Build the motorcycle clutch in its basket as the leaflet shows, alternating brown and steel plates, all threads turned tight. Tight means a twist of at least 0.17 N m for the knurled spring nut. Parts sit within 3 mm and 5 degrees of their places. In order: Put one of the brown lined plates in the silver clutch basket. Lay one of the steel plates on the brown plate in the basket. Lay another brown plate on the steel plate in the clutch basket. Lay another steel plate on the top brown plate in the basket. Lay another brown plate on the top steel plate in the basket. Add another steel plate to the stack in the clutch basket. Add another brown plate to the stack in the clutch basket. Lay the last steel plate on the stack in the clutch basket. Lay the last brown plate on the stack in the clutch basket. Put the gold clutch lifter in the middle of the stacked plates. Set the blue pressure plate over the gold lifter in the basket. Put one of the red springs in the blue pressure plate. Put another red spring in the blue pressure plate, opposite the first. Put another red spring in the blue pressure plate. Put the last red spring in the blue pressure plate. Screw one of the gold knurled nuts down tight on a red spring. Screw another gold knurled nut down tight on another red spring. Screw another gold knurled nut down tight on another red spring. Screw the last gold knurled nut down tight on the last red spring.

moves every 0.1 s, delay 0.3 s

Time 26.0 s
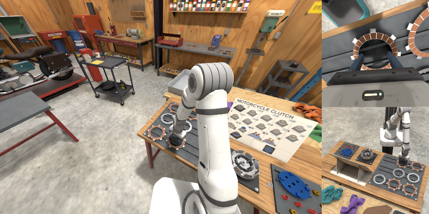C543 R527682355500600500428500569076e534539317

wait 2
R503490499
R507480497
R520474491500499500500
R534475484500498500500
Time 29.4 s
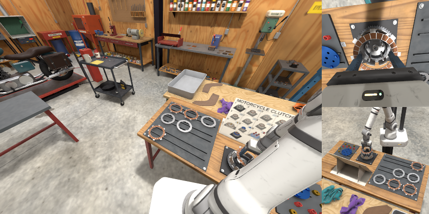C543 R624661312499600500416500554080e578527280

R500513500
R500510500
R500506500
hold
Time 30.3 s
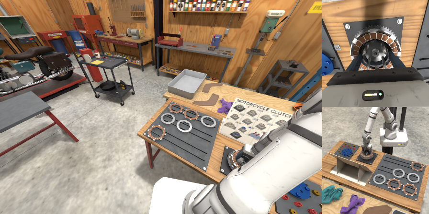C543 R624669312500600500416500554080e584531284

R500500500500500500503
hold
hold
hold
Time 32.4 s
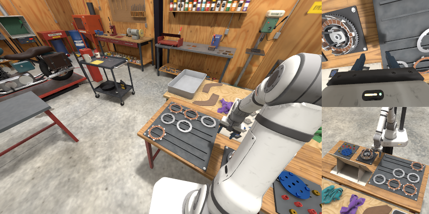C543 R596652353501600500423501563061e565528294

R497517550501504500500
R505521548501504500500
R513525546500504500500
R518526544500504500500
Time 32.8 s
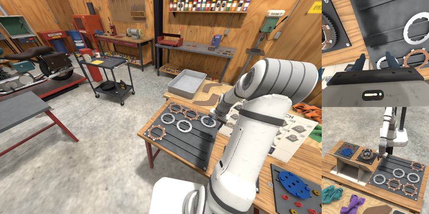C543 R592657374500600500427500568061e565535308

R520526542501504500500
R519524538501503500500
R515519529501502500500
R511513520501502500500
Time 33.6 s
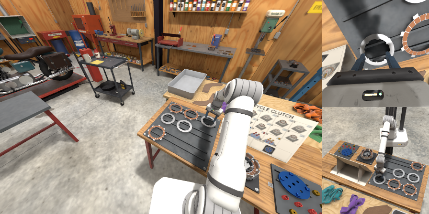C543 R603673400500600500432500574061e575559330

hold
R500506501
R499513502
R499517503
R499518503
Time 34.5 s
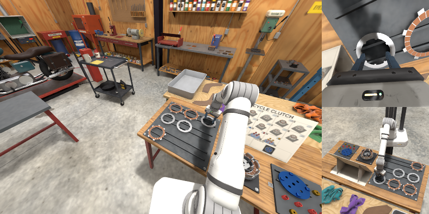C543 R603681401500600500432500574061e576564334

hold
hold
R500500500500500500512
hold
hold
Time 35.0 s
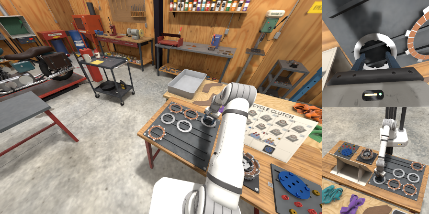C543 R603682401500600500432500574061e576565334

hold
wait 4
R499490498
R497479494
R492470483500498500500
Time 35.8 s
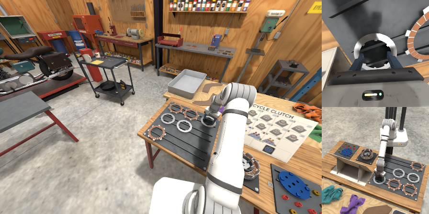C543 R603682401500600500432500574069e576565334

R487469471500496500500
R483469462500495500500
R481469458499495500500
R482470457499495500500
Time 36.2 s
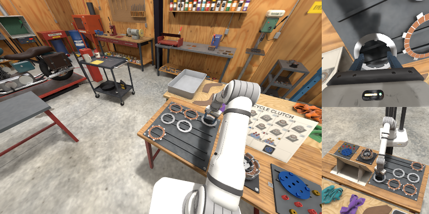C543 R600674396500600500431500572069e573555327

R484472455499495500500
R490475452500494500500
R498479450500494500500
R509485449499494501500
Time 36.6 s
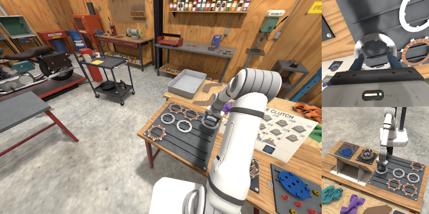C543 R592660376500600500425500566069e567539313

R518491450499494501500
R526496452499495500500
R529499453499495500500
R531501454500495500500
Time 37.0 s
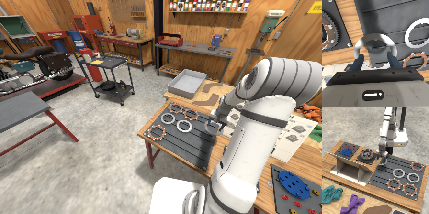C543 R594654358500600500420500560069e565529297

R531501454500495500500
R531501454499495500500
R531501455499495500500
R531501457499495500500
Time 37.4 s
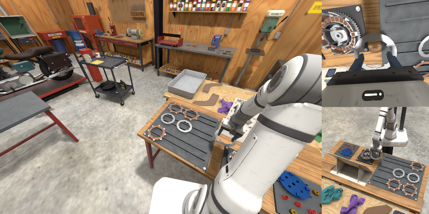C543 R606653338500600501416499554069e568526287

R529501459500495499500
R522500467500496499500
R515500477
R508500489499499500500
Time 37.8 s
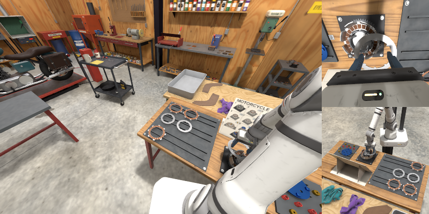C543 R618654320500600500412499548069e573525279

hold
R501500500
hold
R501501500
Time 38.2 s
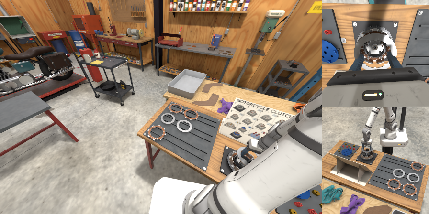C543 R624654312500600500411500545069e574525277

R501507500
R500514500
R500520500500499500500
R500523500
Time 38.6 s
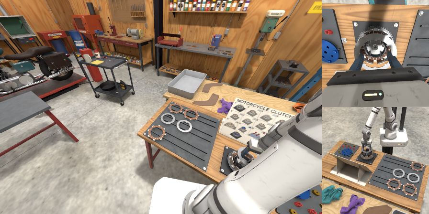C543 R624655312500600500411500545069e575526278

R500521500
R500517500
R500513500
R500510500
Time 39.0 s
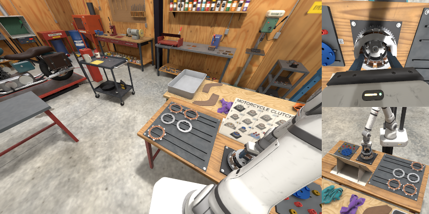C543 R624663311500600500410500544069e581529282

R500506500
hold
hold
R500499500500500500490
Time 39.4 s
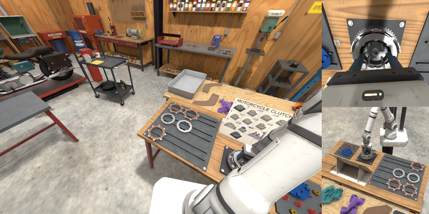C543 R624669312500600500410500544069e584531284

R500499500500500500490
hold
R500500500500500500503
hold
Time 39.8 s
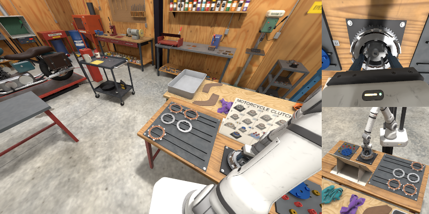C543 R624669312500600500410500544059e584531284

hold
hold
hold
hold
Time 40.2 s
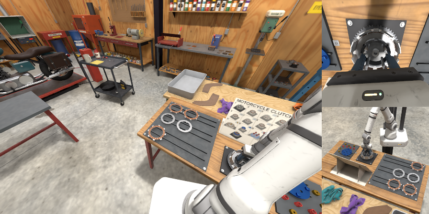C543 R624669312500600500410500544062e584531284

R500490500
R500478500
R499465501
R497458504
R489466515
R480480528500499500509
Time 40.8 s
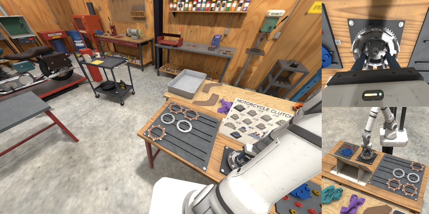C543 R624663312500600500410500544062e579528280

R473493539
R470498544500499500500
R468501544500499500500
R468502544500498500500
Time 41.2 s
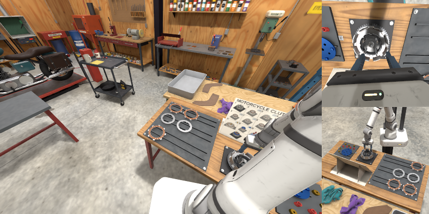C543 R618651320500600500410500543066e570524280

R468502544
R468502545
R470503546501499501500
R471506547501498501500
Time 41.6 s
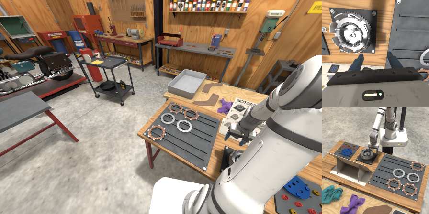C543 R605651338501600499409501542071e566526288

R474508547
R476510548500499500500
R479512549500499500500
R481514549501498500500
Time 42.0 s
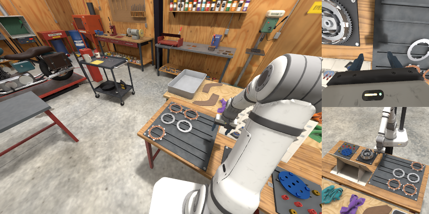C543 R591653360500600500408500540071e563530299

R483515549
R485516549501499500500
R485517550500499500500
R485517550500498500500
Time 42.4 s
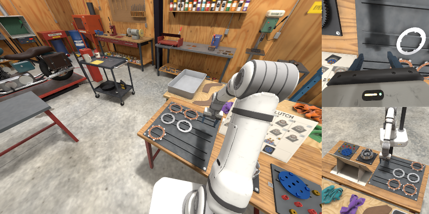C543 R584658378501600500408501538071e562539314

R485516549
R485516549501499500500
R485516548501499500500
R487515544
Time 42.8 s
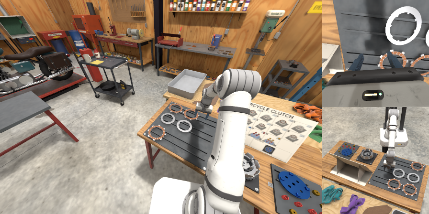C543 R577665399501600499407501536071e560552329

R490511534501499500500
R493507523
R496503512
hold
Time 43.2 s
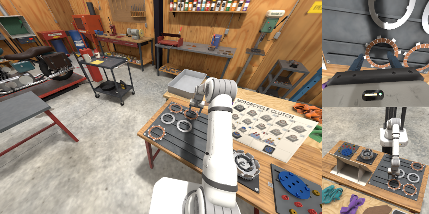C543 R571671418501600499406501535071e558567340

hold
hold
hold
R500506499
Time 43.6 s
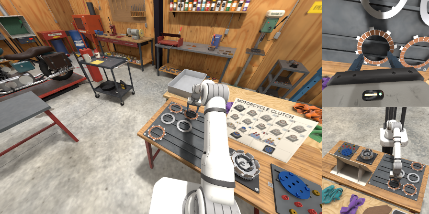C543 R570673423501600500406501535071e557569342

R499513498
R498517498
R498517498
R499515498
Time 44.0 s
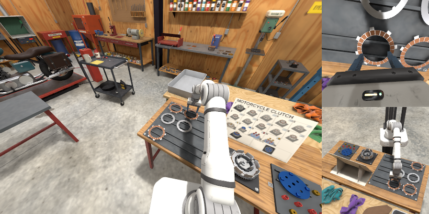C543 R570675422501600500406501535071e557570343

R500512499
R500507500
hold
hold
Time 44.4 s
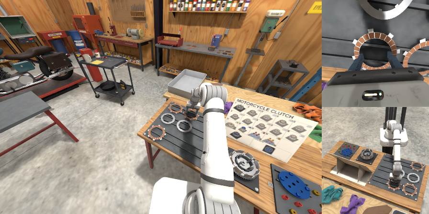C543 R569682422501600500406501535071e557573344

hold
R500499500500500501512
hold
hold
hold
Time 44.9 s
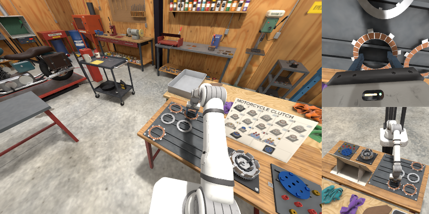C543 R569682422500600500406500535074e558574344

hold
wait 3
R501491497
R502481493
R507475480500501500500
